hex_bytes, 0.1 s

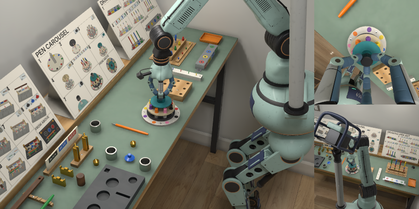R 15 1083 1465, 0 100 0, 3 0 100, 26, tips 0 -21 146, 18 11 146, -18 11 146. Base. Camera 1187, 0 61 79, 100 0 0

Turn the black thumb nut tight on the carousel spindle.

80080080080480CAABEC9800800800800800800800800800800800800
